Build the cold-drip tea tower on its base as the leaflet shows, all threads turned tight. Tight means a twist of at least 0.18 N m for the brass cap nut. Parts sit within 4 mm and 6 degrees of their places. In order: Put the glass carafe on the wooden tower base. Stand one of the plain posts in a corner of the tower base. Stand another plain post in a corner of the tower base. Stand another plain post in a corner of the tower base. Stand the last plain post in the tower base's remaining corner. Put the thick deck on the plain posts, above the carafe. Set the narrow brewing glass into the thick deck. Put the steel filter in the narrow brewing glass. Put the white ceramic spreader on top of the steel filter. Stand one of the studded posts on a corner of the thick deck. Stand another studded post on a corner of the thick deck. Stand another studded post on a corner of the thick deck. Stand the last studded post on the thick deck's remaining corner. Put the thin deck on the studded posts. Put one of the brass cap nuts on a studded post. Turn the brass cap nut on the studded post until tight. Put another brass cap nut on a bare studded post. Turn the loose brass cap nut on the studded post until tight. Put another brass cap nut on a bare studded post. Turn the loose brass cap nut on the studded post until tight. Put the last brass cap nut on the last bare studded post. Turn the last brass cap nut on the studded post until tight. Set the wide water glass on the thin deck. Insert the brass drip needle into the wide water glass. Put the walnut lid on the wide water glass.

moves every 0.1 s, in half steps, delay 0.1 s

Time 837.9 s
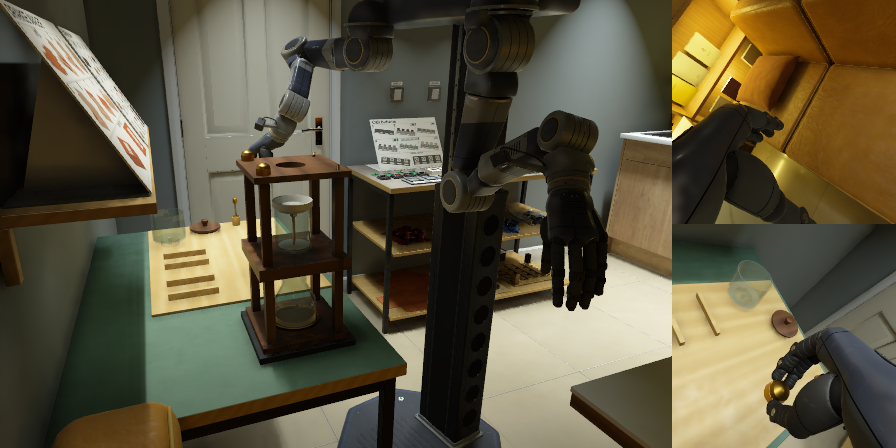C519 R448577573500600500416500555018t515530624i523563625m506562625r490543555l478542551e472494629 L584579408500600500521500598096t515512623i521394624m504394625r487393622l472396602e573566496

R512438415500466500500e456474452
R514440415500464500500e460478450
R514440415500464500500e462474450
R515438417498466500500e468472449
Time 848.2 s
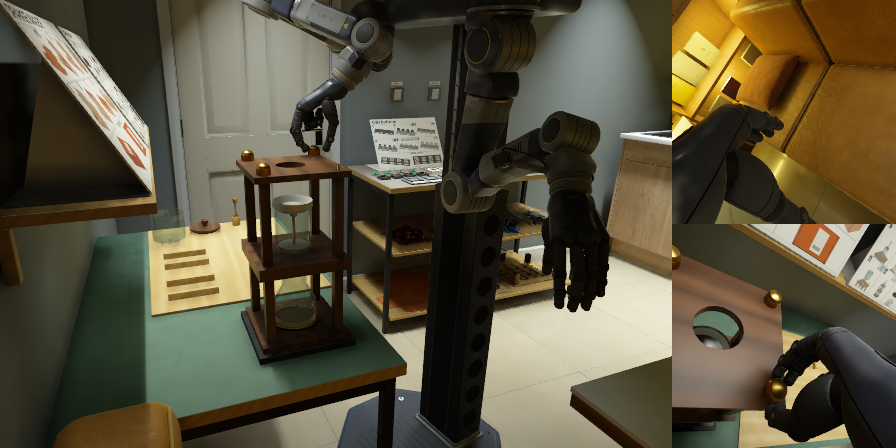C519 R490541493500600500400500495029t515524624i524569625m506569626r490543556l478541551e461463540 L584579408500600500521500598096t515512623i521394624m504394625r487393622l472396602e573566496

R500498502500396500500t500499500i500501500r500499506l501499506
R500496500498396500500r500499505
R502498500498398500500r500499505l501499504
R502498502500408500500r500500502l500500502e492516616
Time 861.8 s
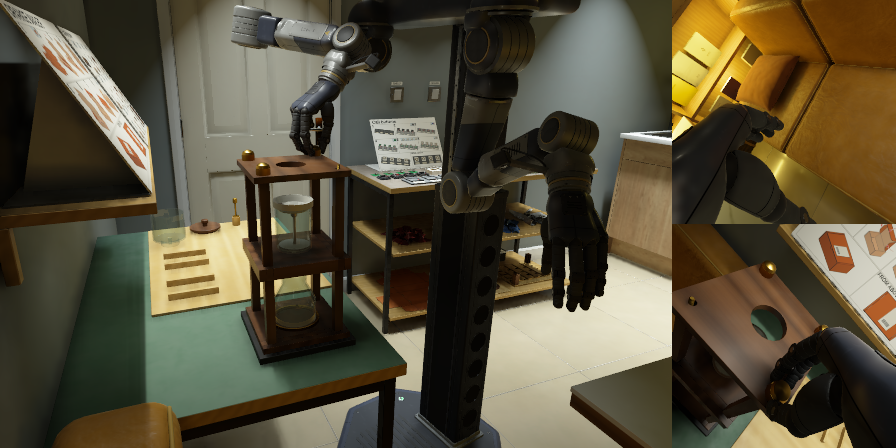C519 R490542493501600499415501447017t515530624i525562625m506562625r490543556l478542551e450479554 L584579408500600500521500598096t515512623i521394624m504394625r487393622l472396602e573566496

R500496502502604502500e558446415
R500498502504596502500e548464438
R500498502502574500500e534478461
R500498502500538500500
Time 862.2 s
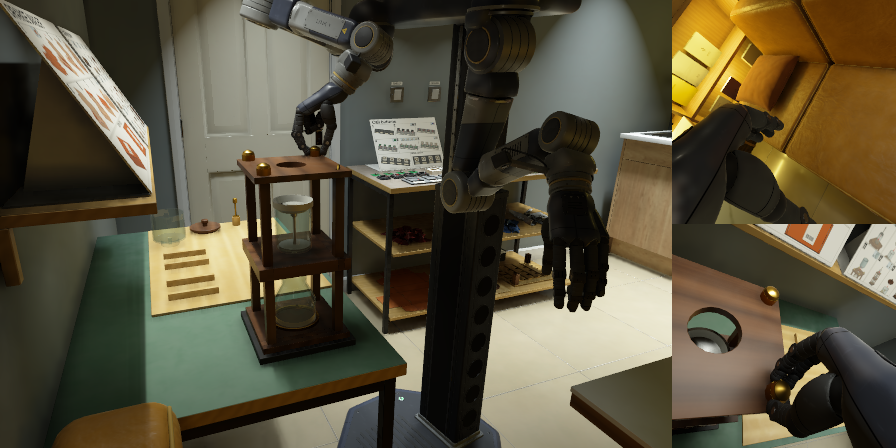C519 R490543493500600500402500522017t515530624i525562625m506562625r490543556l478542551e462468535 L584579408500600500521500598096t515512623i521394624m504394625r487393622l472396602e573566496

R500498504
hold
R502498504500500500500
hold
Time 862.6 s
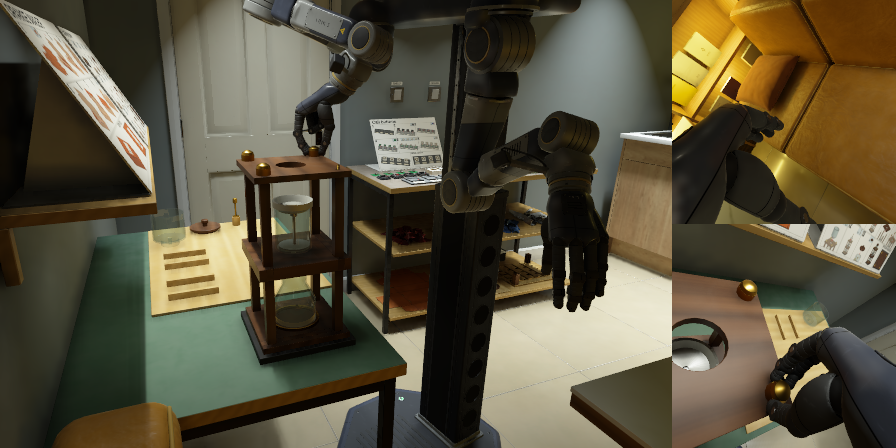C519 R489543493500600500407500538017t515530624i525562625m506562625r490543556l478542551e463467533 L584579408500600500521500598096t515512623i521394624m504394625r487393622l472396602e573566496

Rt502513496i498492497m500494497
R502498502500498500500t500502500i500499500m500499500
R502496502500492500500t500499500i500501500m500501500
R502492504500482500500t500498500i500502500m500502500
R504490504500464500500t500497500i500503500m500503500e494482520
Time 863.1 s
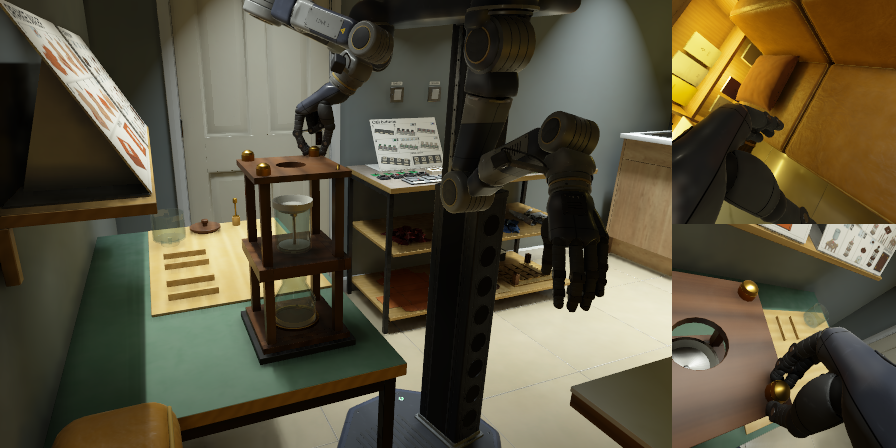C519 R490543493500600500406500535020t515528625i525563626m506563625r490543556l478542551e463467533 L584579408500600500521500598096t515512623i521394624m504394625r487393622l472396602e573566496

R504492504500434500500t500494500i500507500m500506500r500499501l500499501e489474537
R504496504500410500500t500495500i499508500m500506500r500499502l501497503e475482558
R502498504500402500500t500497500i499505500r500498506l500499504e453516576
R498498504498402500500i499501500r500499504l500499503e441544597
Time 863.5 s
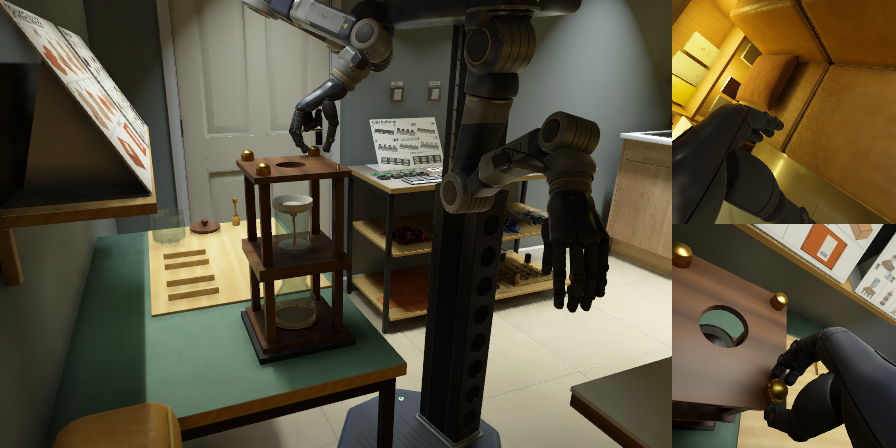C519 R490541493500600501401500489031t515523625i525570626m506569625r490542557l478540552e461463541 L584579408500600500521500598096t515512623i521394624m504394625r487393622l472396602e573566496

R498498502498402498500m501500500l501500505
R498498502500402500500r500498503
R502498500498404500500r500498503l501500504e481514625
R506498501498408500500r500499503l500500502
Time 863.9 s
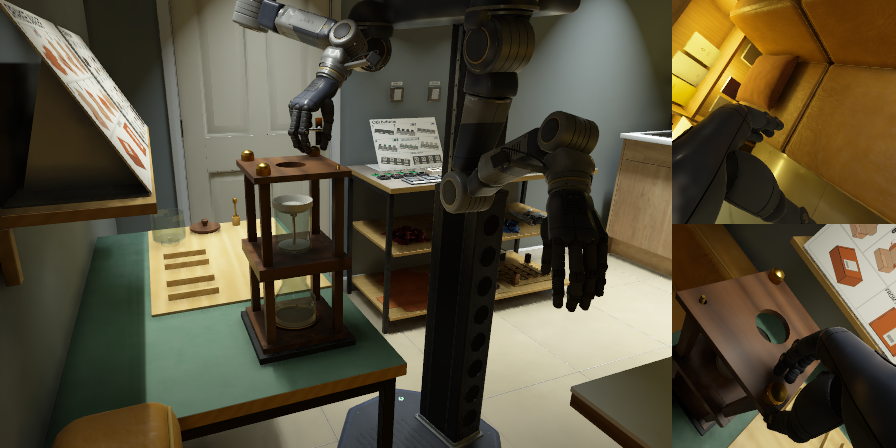C519 R489541493500600501435501424033t515522625i524571626m506571625r490540562l479539557e450470564 L584579408500600500521500598096t515512623i521394624m504394625r487393622l472396602e573566496

R504498502498420500500
R502500502500430498500r500501501
R502500500500434498500r500501501e496546548
R500500500498434498500r500501501
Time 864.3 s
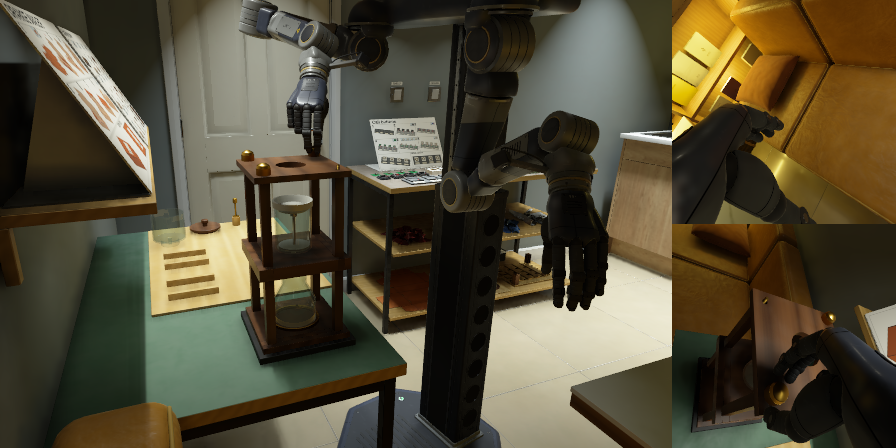C519 R490541493499600501492501400033t515522625i524571626m507571625r490539565l479539559e450472583 L584579408500600500521500598096t515512623i521394624m504394625r487393622l472396602e573566496

R500502502498432498500
R502500502500430500500r500500501e492548503
R502502504500424500500
R500502502500418500500e489560463
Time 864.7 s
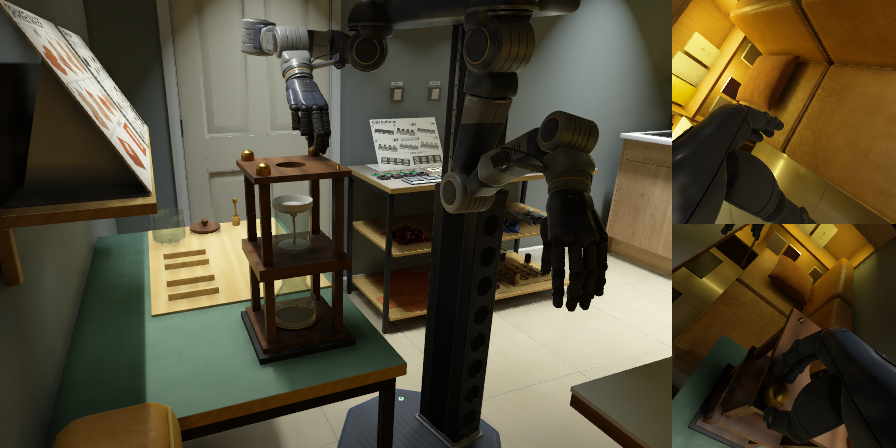C519 R490541493500600500542500409033t515522625i524571626m507571625r490540566l479539559e448484588 L584579408500600500521500598096t515512623i521394624m504394625r487393622l472396602e573566496

R500502500500410500500
R500502500500402502500e495536421
R502504500500400502500 Le500500500
R502504500500402500500e505508404
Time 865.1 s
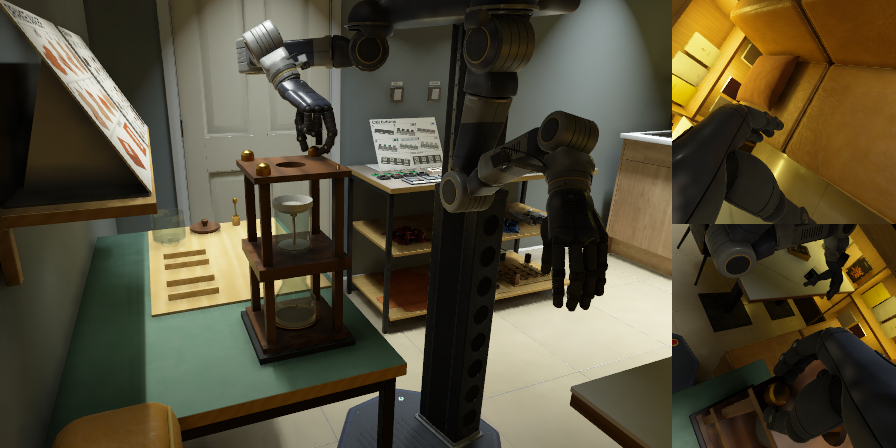C519 R490542493500600500589500455033t515522625i524571626m507571625r490540566l479539559e447496576 L584579408500600500521500598096t515512623i521394624m504394625r487393622l472396602e573565496

R502502502500408500500
R500500502500420502500e513494419
R500502502500450502500
hold
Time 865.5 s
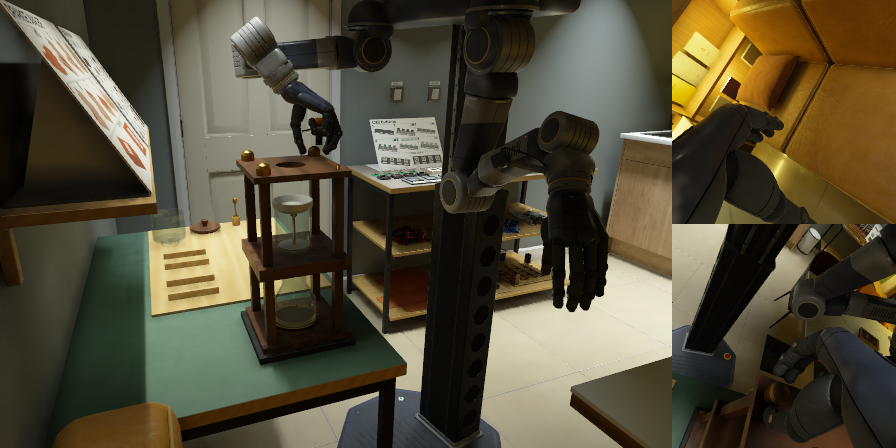C519 R490542493501600500597499522033t515522625i524571626m507571625r490540566l479539559e448497557 L584579408500600500521500598096t515512623i521394624m504394625r487393622l472396602e573566496

hold
R502500504500500502500
hold
Rt500506500i500494500m500495500
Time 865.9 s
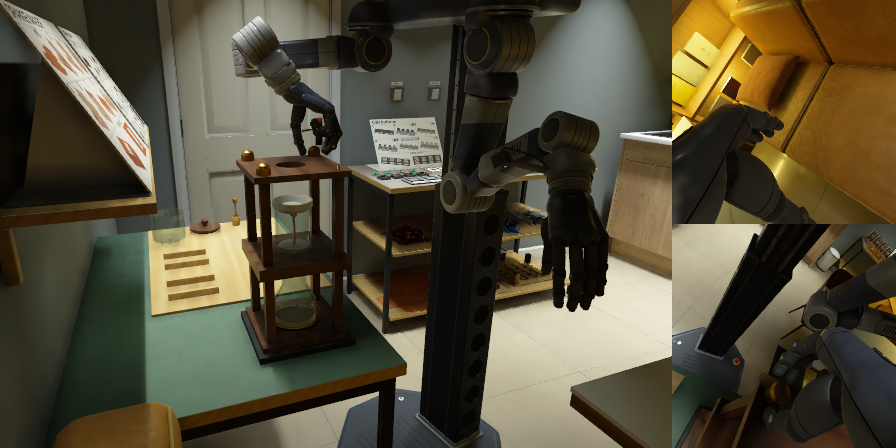C519 R490542493500600500595500530033t515522625i524571626m507571625r490540566l479539559e449497555 L584579408500600500521500598096t515512623i521394624m504394625r487393622l472396602e573566496

R500500500
R500500500t500506500i500493500m500495500
Rt500505500i500493500m500495500
Rt500500499i500493500m500495500
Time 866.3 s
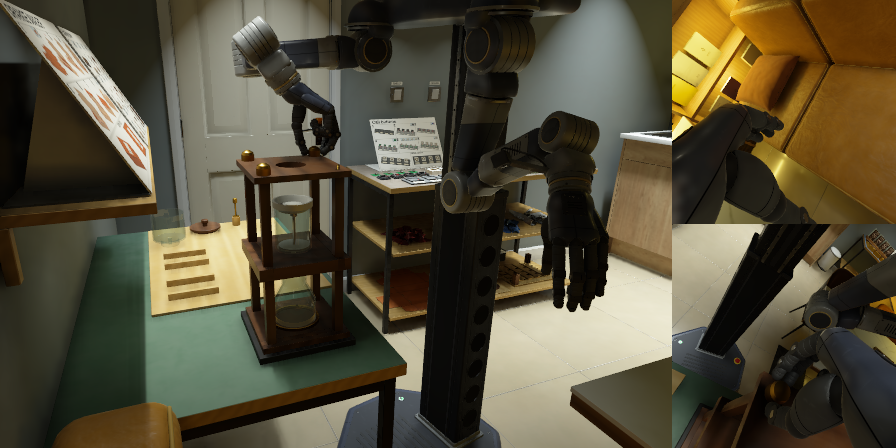C519 R489543493500600500595500530023t515527625i524565626m507566625r490540566l479539559e449497555 L584579408500600500521500598096t515512623i521394624m504394625r487393622l472396602e573566496

Rt500503499i500497499m500499499
R502500502500506500500t501513497i499494498m499496498r500500498l500500499
R500500502500516500500t502523493i498492496m499493496r500500497l500500497
R502498502500538500500t502525492i498489496m499491497r500500497l501500497e493498532
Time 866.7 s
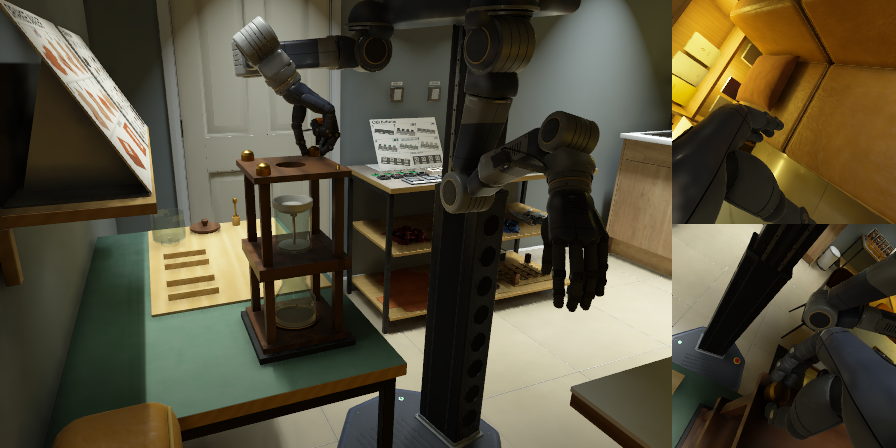C519 R489543493500600500596500527019t515528624i524562626m506563625r490540565l479539559e449497556 L584579408500600500521500598096t515512623i521394624m504394625r487393622l472396602e573566496

R504498502500572502500m500491497r500500497
R504496504500596502500i498487496m500490496r500500497l501501498e490496589
R504496504498602500500t504522492r500500497l500500498e493488598 Le502502498
R504496502498602500500r500500497l500500498
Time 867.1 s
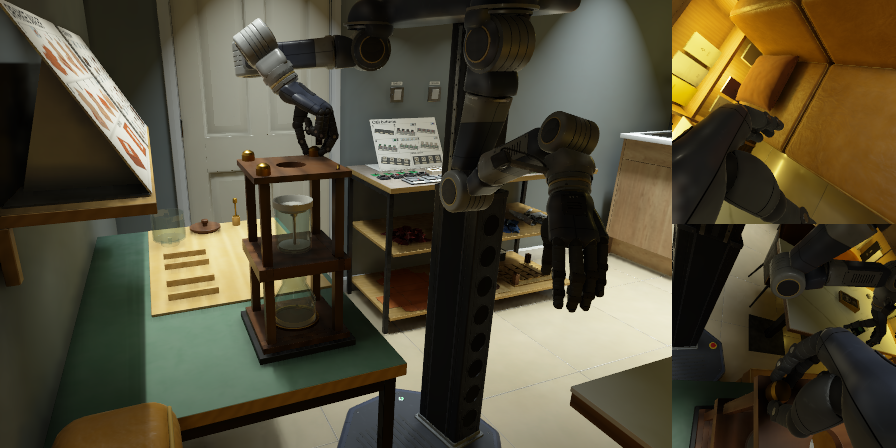C519 R489543493499600501598501479017t513530624i524562625m506563625r490540562l479540556e447497569 L584579408500600500521500598096t515512623i521394624m504394625r487393622l472396602e572565497

R504496500498602500500t506523492i498489496r500500497l500500498e505458577
R504494498498594500500
R504494498498580500500i497488496r500501498l500501498e511418533
R502494498498570500500e515408511
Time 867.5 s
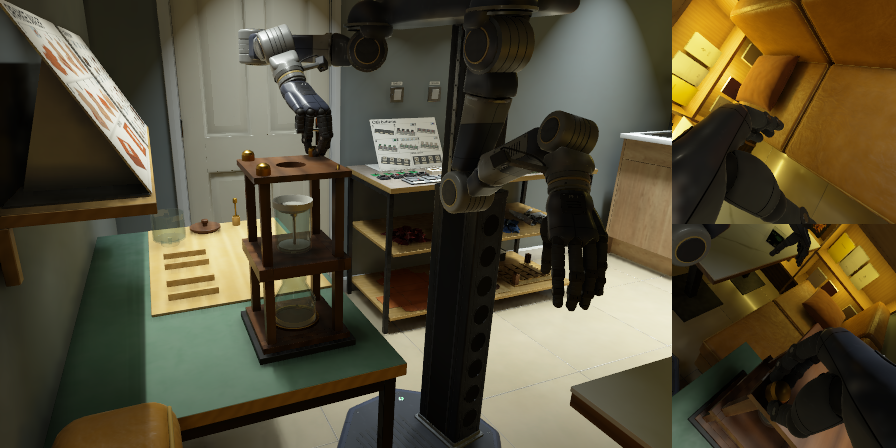C519 R490543493499600501557501418017t514530624i525561626m506563625r491540558l479540553e448488585 L584579408500600500521500598096t515512623i521394624m504394625r487393622l472396602e573566496

R502496500498566500500e512436499
R502496502500566500500r499501499l500501499e501490490
R500496502500566500500e492534475
R498496500500570502500e485540461
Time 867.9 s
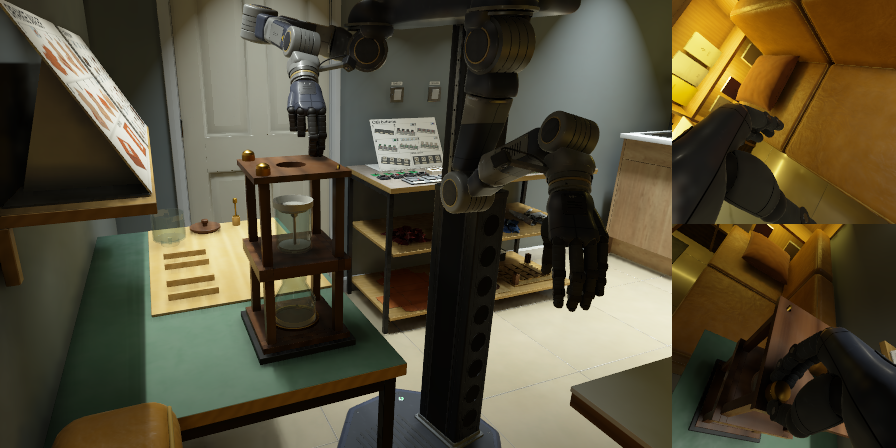C519 R490542493500600501503501400017t514530624i524562626m506563625r490541557l478541551e449479585 L584579408500600500521500598096t515512623i521394624m504394625r487393622l472396602e573566496

R500496500500576502500i498487495r500502499
R502496500500584502500
R504496502500592502500e506488382
R504498502500600502500
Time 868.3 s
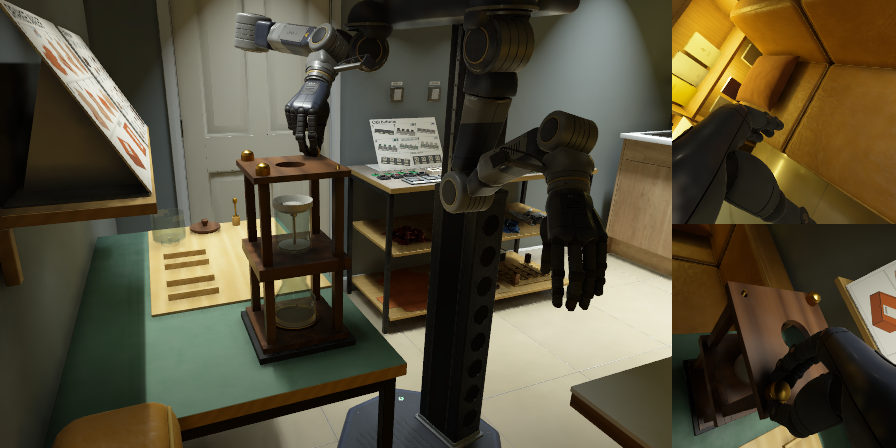C519 R489542493500600500454500411017t514530624i524562626m506563625r490543556l478542551e447481573 L584579408500600500521500598096t515512623i521394624m504394625r487393622l472396602e573566496

R504498502502604502500e532482364
R504500504502606500500e549450378
R502498502502600502500e557434401
R500498502502592502500e553448426
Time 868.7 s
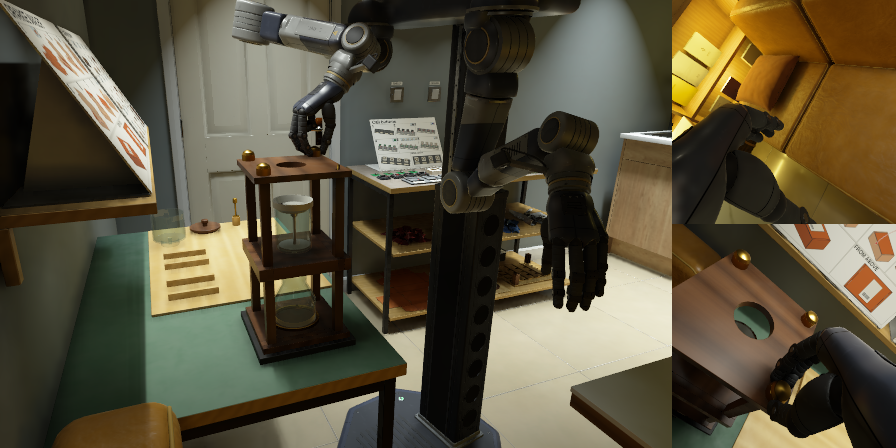C519 R490543493501600499405501468017t514530624i524562625m506563625r490543556l478542551e454476546 L584579408500600500521500598096t515512623i521394624m504394625r487393622l472396602e573566496

R500498502502564502500
R500498504502528500500
hold
R500498504
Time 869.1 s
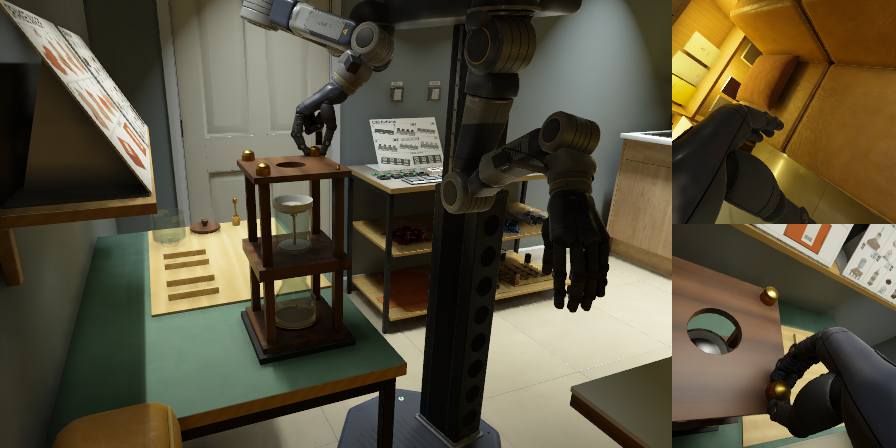C519 R490543493500600500401500515017t514530624i524562625m506563625r490543556l478542551e460470536 L584579408500600500521500598096t515512623i521394624m504394625r487393622l472396602e573566496

hold
hold
hold
R502496502
Rt506523492i497487495
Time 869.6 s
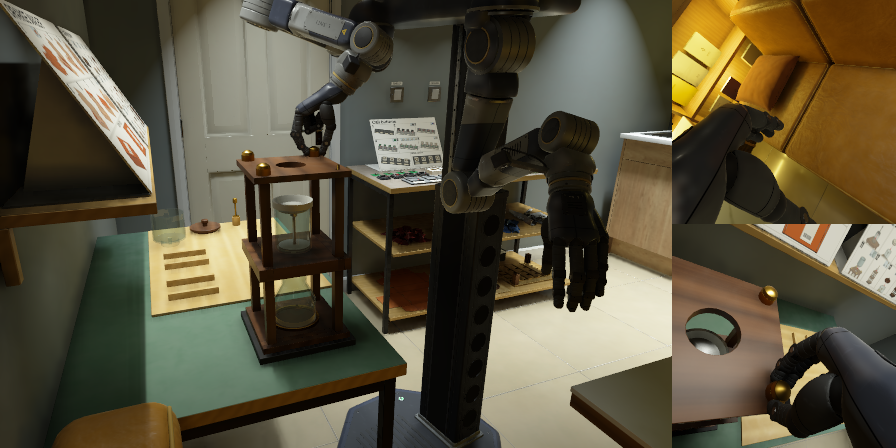C519 R489543493500600500401500515017t514530624i524562625m506563625r490543556l478542551e461470535 L584579408500600500521500598096t515512623i521394624m504394625r487393622l472396602e573566496

hold
hold
R502496502500498500500t503516495i498490497m500493497
R502496502500494500500t500505499i500497499m500498499
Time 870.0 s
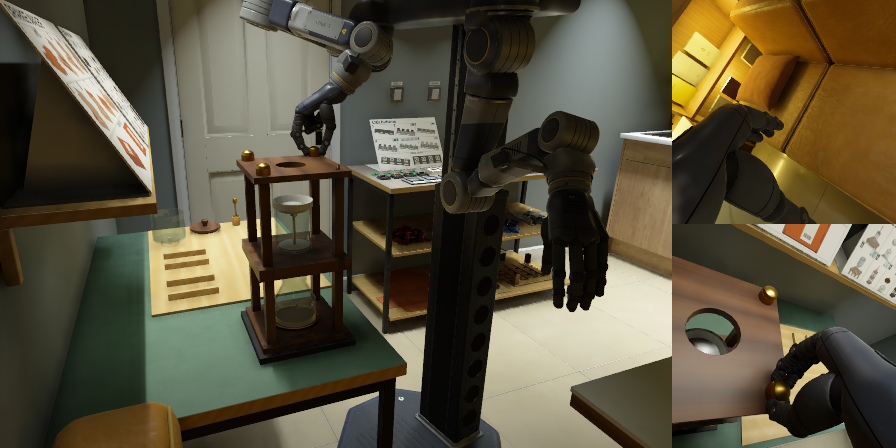C519 R489543493500600500401500515017t516530624i524562626m506563625r490543556l478542551e461470535 L584579408500600500521500598096t515512623i521394624m504394625r487393622l472396602e573566496

R504492504500486502500t499499500i500501500m500501500e499486508
R504488504500474502500t499498500i500502500m500502500e497482516
R502490504500446500500t500497500i500503500m500503500e484480541
R502496504500420498500t500496500i500505500m500504500e474484566
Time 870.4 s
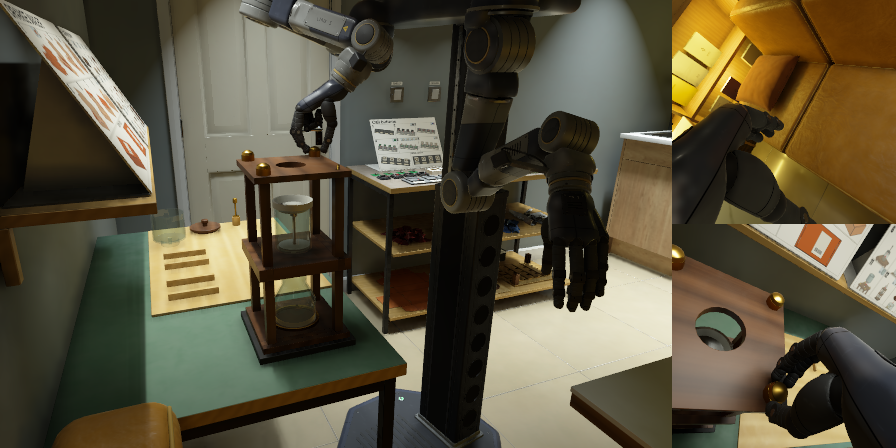C519 R490541492499600500400499498021t515528624i524564626m506565625r490543556l478542551e460468537 L584579408500600500521500598096t515512623i521394624m504394625r487393622l472396602e573566496

R501498506500408498500t500495500i500506500m500506500r500499502l500499501e458512589
R500500504500406500500m500504500r500498506l501498505
R498502502498406500500r500498504l500499504
R500502500500406498500r500497504l500499503e475516624
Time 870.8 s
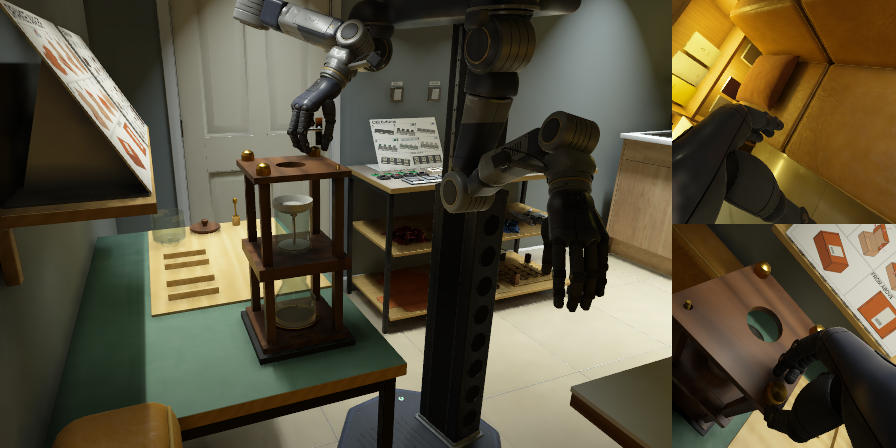C519 R490541493499600501425500434032t515523624i524570626m506570625r490541560l479540554e453468555 L584579408500600500521500598096t515512623i521394624m504394625r487393622l472396602e573566496

R502500500500410498500r500498503l501498503
R504502502498416500500r500499503l501499503e497514598
R502502502498422498500e497534580
R500502502498428498500r500500502e497548560
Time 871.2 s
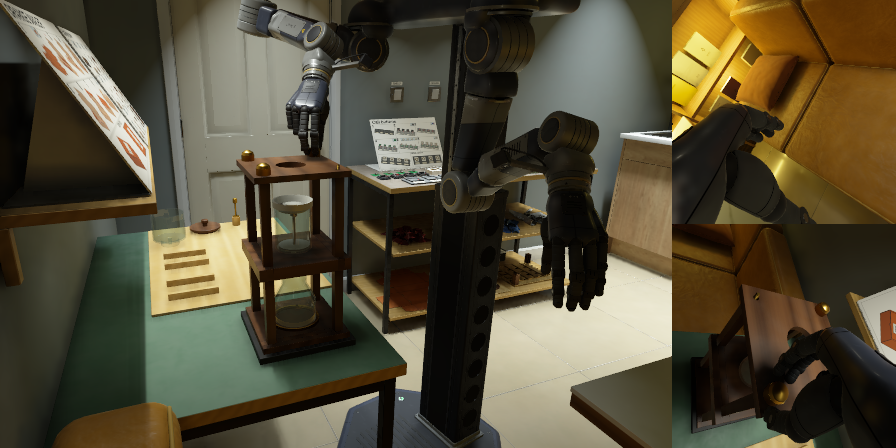C519 R490542493499600501489501401033t515523624i524571626m506570625r490539564l479539558e449473582 L584579408500600500521500598096t515512623i521394624m504394625r487393622l472396602e573566496

R500500502498432498500r500501502l500500501
R500502502500432500500l500500501
R502502502500432500500l500500501
R504502502500452500500
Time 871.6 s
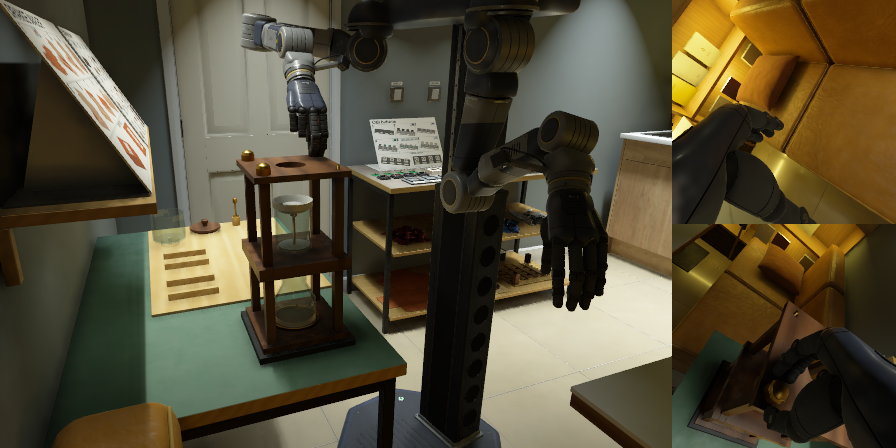C519 R490542493499600500539501408033t515523624i524571626m506570625r490540566l479539559e448484588 L584579408500600500521500598096t515512623i521394624m504394625r487393622l472396602e573566496

R504500500498480500500
hold
R502498502500500500500
hold
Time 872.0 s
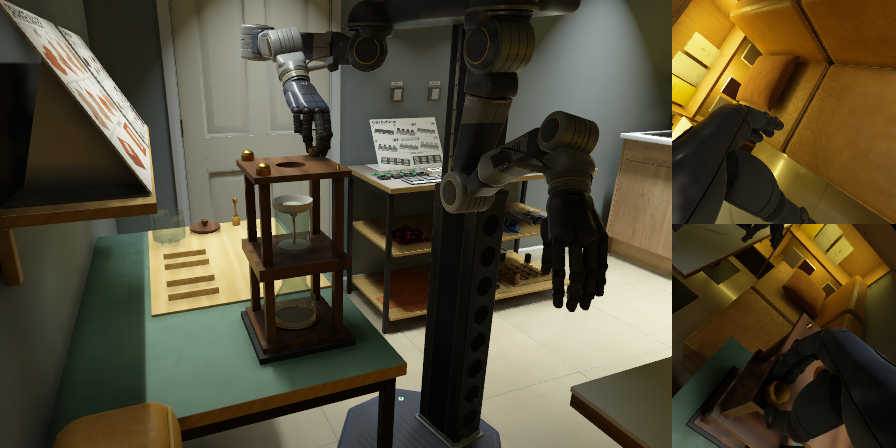C519 R490542493500600500547500412033t515523624i524571626m506570625r490540566l479539559e448487587 L584579408500600500521500598096t515512623i521394624m504394625r487393622l472396602e573566496

Rt500502500i500497500m500499500
Rt500505500i500494500m500496500
R500502500t500505500i500494500m500496500
R500502500502500500500t500505500i500493499m500496500
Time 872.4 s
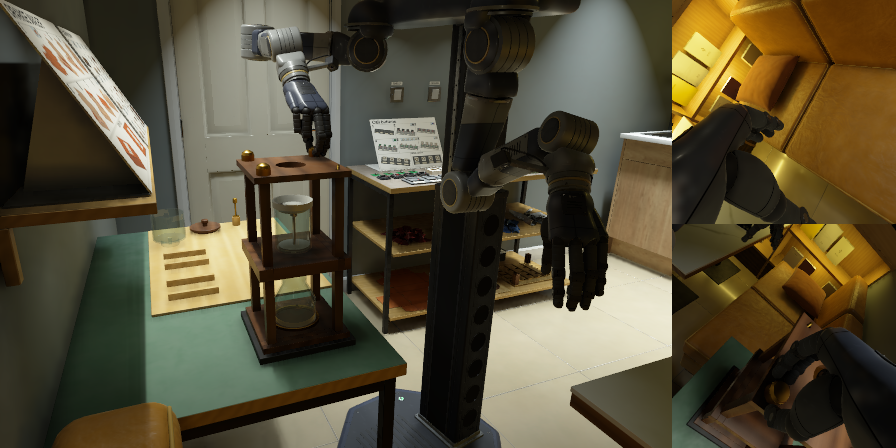C519 R490542493500600500547500412026t515526624i524567626m506568625r490540566l479539559e448487587 L584579408500600500521500598096t515512623i521394624m504394625r487393622l472396602e573566496

Rt500505500i500493499m500496500
Rt500499500i500499500m500496500
Rt500499500m500496500
R502500502500508500500m500495500
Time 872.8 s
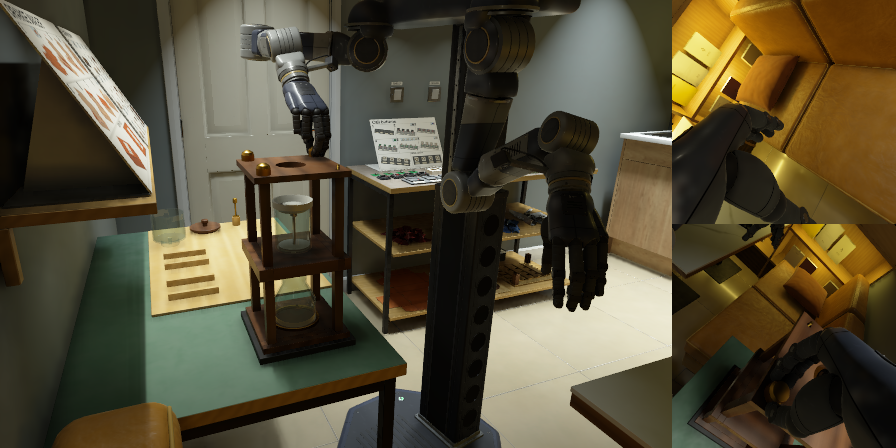C519 R490543493500600501547501412021t515527625i524563626m506564625r490540566l479539559e448487587 L584579408500600500521500598096t515512623i521394624m504394625r487393622l472396602e573566496

R502500502500520500500t501508498i499495499m500498499
R502498502500536500500t501517496i499492498m500496498r500500497l501501498
R502498502500554502500
R504498500500564502500t502517495i498492497m500494497r500500497l501500497e501472486
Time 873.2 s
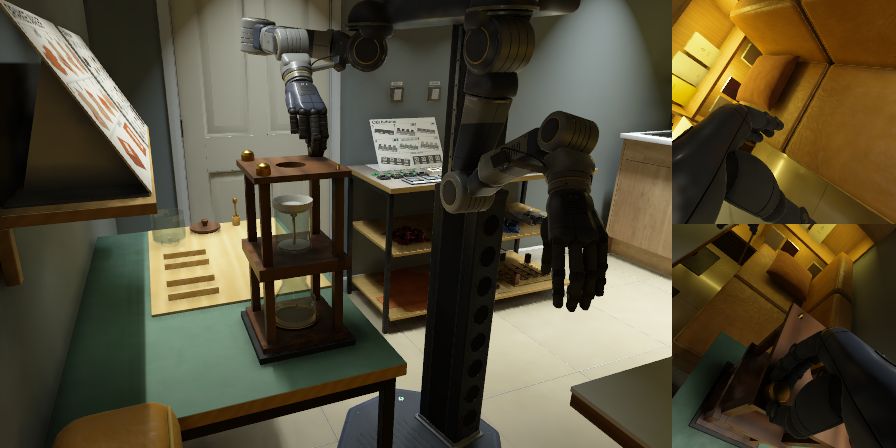C519 R489543493499600501522501402018t514529624i524562626m506563625r490540564l479540558e449479587 L584579408500600500521500598096t515512623i521394624m504394625r487393622l472396602e573566496

R504496498498572500500i498491497r500500497l500500498e490538475
R502496498498578500500t504518495i498490497m500492497r500500497l500500498e486562455
R500496498500584500500t505520494i498489497m499491496r500500497l500500498
R502496500500590500500t505522492i498488496m499490495r500500497l500501498
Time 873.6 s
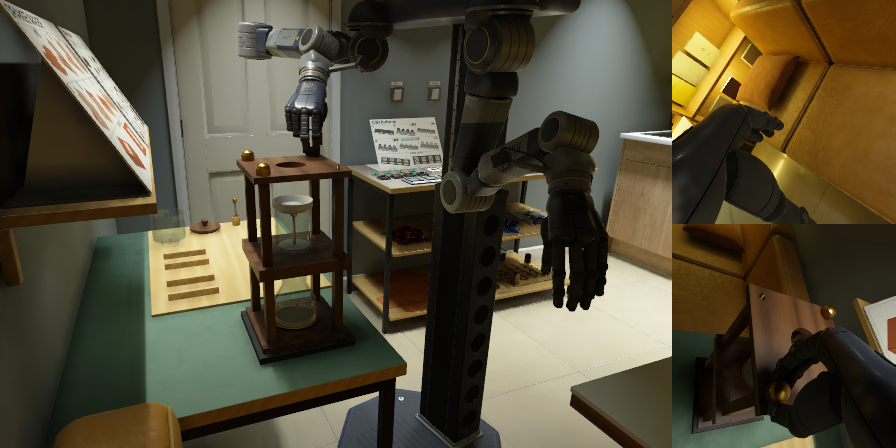C519 R489543493500600501473501404017t513530624i524562626m506563625r490540561l479540555e447486582 L584579408500600500521500598096t515512623i521394624m504394625r487393622l472396602e573566496

R504496500500594502500l500501498e507486378
R504498502500594502500r500501498l500501498e521480371
R504498502502594502500l500501498e533454378
R504498502502594502500e550420388
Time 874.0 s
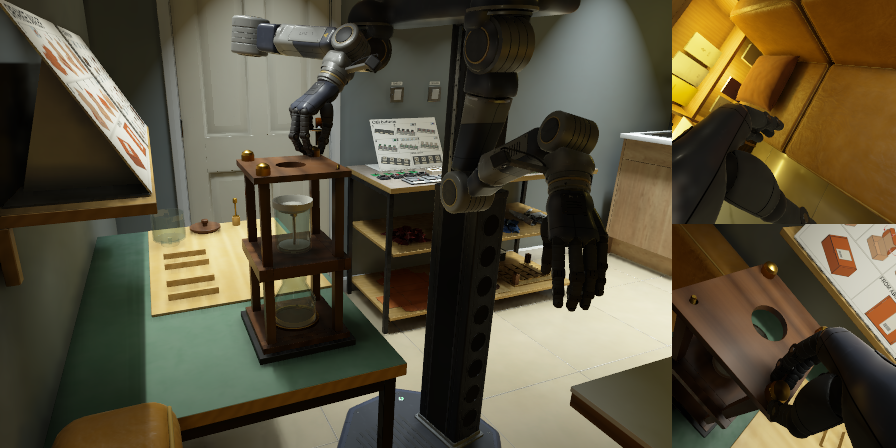C519 R489543493501600500417500444017t514530624i524562626m506562624r490540558l478541553e448484558 L584579408500600500521500598096t515512623i521394624m504394625r487393622l472396602e573566496

R502498502502590502500m500491496r499501499l500501499e554420410
R502498502502582500500e548446434
R502498502502558500500e534466459
R500498502502526500500r500501499
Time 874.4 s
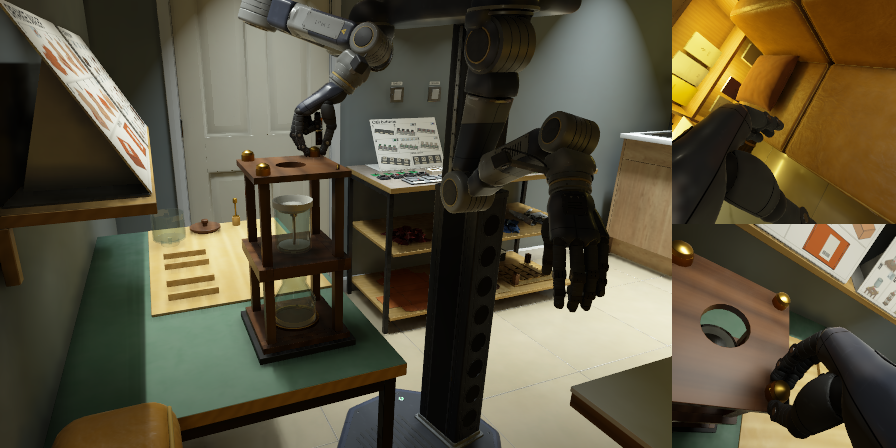C519 R490543492500600500400500507017t514530624i524562626m506562624r490541557l478542551e460468537 L584579408500600500521500598096t515512623i521394624m504394625r487393622l472396602e573566496

R500498504t505518494i498489496m500492497l500500499
Rt505515496i498491497m500494498r500501499
Rr500501499
hold
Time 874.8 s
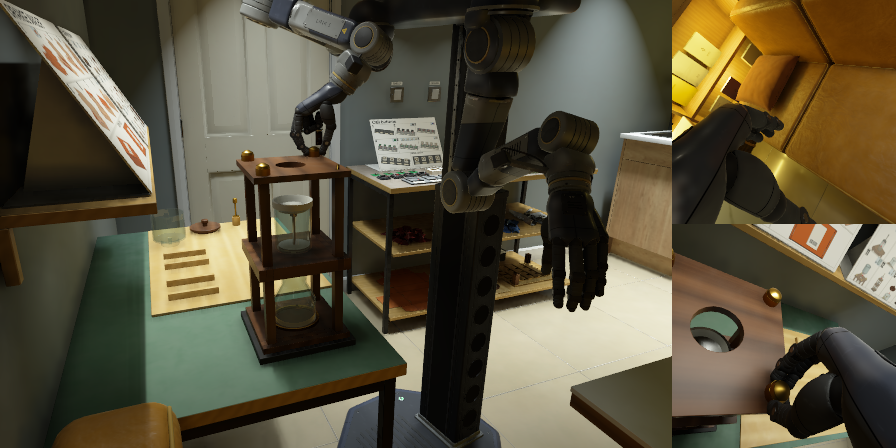C519 R489543493500600500400500510017t514530624i524562626m506562625r490542556l478542551e461468536 L584579408500600500521500598096t515512623i521394624m504394625r487393622l472396602e573566496

Rt503511497i499494498m500496498
R502498502500498500500t501503499i500498499m500499499
R502498502500494500500t500499500i500501500m500501500
R502494504500484500500t500498500i500502500m500502500
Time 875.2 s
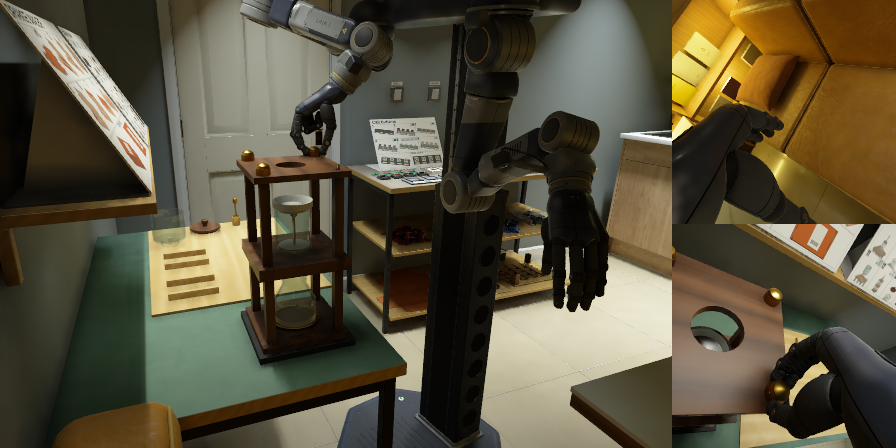C519 R489543493500600501400500508019t515529624i524563626m506563625r490543555l478542550e461468536 L584579408500600500521500598096t515512623i521394624m504394625r487393622l472396602e573566496

R502490504500470500500t500497500i500503500m500503500e494484524
R504490504500438500500t500496500i500505500m500504500r500499501l500500501e481476551
R504494504500408498500t500496500i500506500m500506500r500498504l500500503e461502583
R500498504500396498500i499505500r500499504l500499503
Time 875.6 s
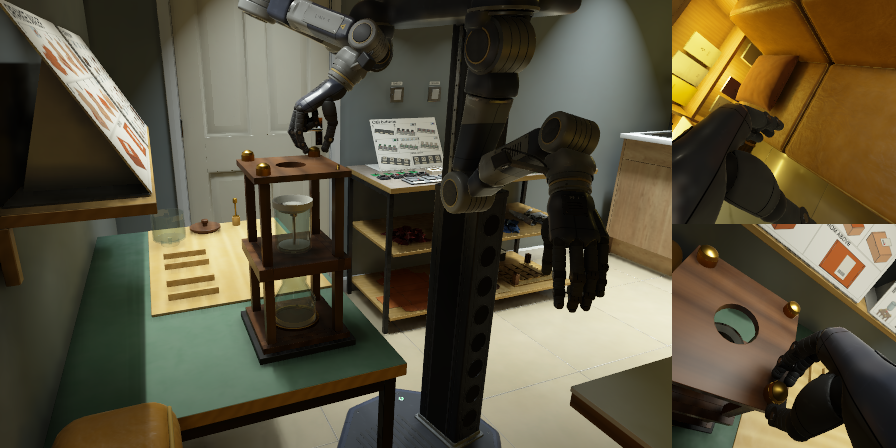C519 R490541492500600501404500472027t514525624i524567626m506567625r490542556l478542551e459465542 L584579407500600500521500598096t515512623i521394624m504394625r487393622l472396602e573566496

R498500502498396500500r500499507l501498504
R500500502498398500500l501499503
R502500502500402498500r500500504l501498504e485518625
R504502502500412498500r500500502e493528602
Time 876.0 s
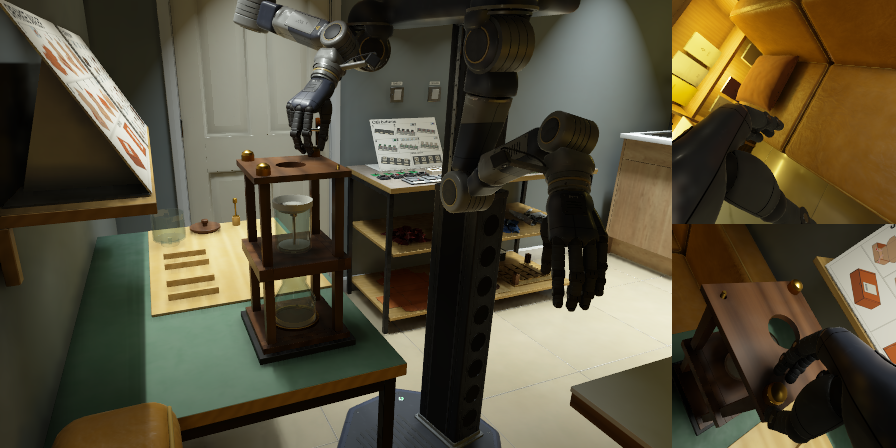C519 R489541493499600502451501413033t514523624i523571626m506571625r490541563l478540556e450469567 L584579408500600500521500598096t515512623i521394624m504394625r487393622l472396602e573566496

R504500500498424498500r500500502l501499503e493546578
R502500500498430498500
R500500502498430498500
R500500502498432500500l500500501
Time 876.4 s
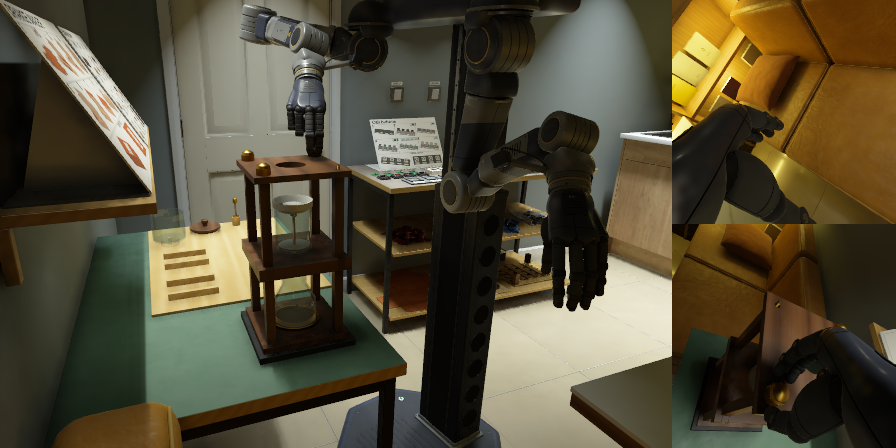C519 R490542493500600501508501400033t514523624i523571626m506571625r490541566l479539559e449476584 L584579408500600500521500598096t515512623i521394624m504394625r487393622l472396602e573566496

R502500502498432500500e492582505
R502502502500422500500e489620485
R502504502500408500500 Le500500500
R500502502500406500500e498560438
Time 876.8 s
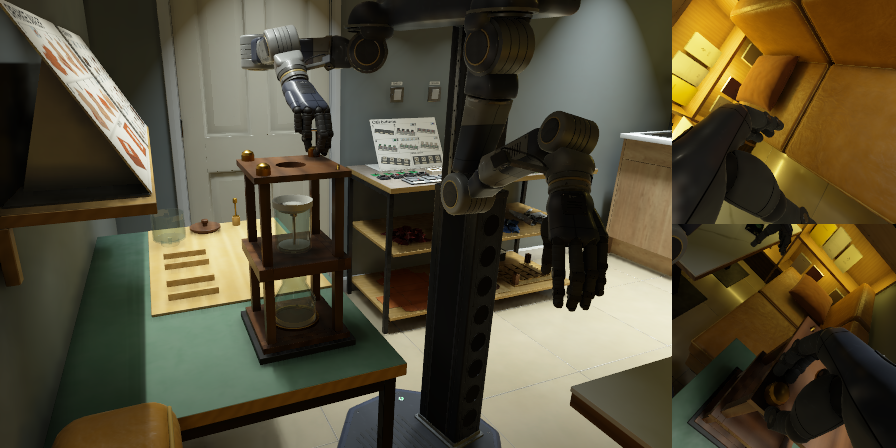C519 R490542493500600500560500420033t514523624i523571626m506571625r490541566l479539560e448493586 L584579408500600500521500598096t515512623i521394624m504394625r487393622l472396602e573567496

R500502500500412500500
R502504500500436500500
R502500502500470502500
Re499490492
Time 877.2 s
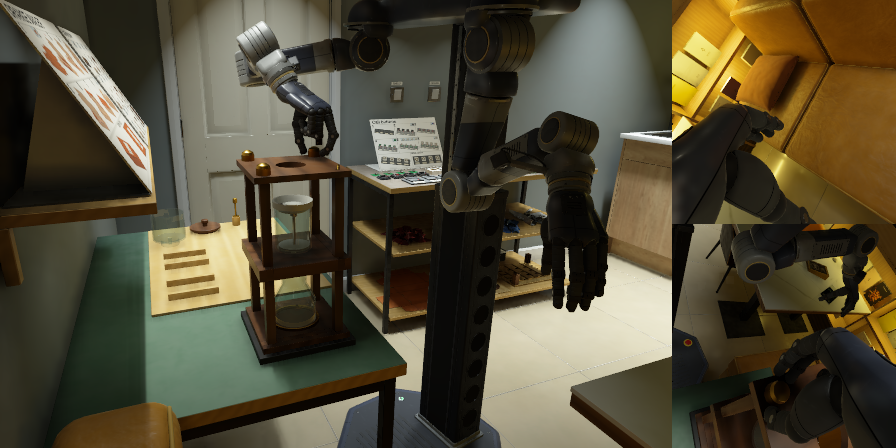C519 R489543493500600500593500464033t514523624i523571626m506571625r490541566l479539560e447503574 L584579408500600500521500598096t515512623i521394624m504394625r487393622l472396602e573566496

hold
R502500502
Ri500498499
R500500500500500500500t501505500i500494499m500496500
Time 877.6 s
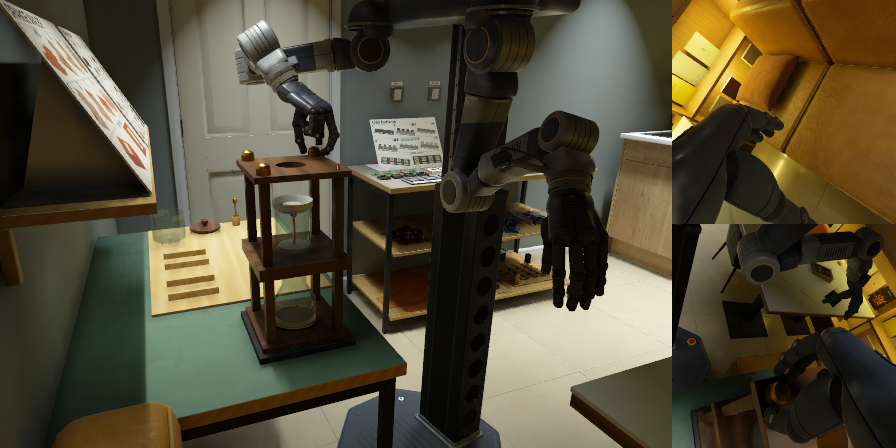C519 R490543493500600500594500465033t514523624i523571626m506571625r490541566l479539560e447501573 L584579408500600500521500598096t515512623i521394624m504394625r487393622l472396602e573566496

R500502498500496498500i500495500
Rm501496500
R502500500500498500500t500504500i500497500m501496500
Rt500504500i500495500m500496500
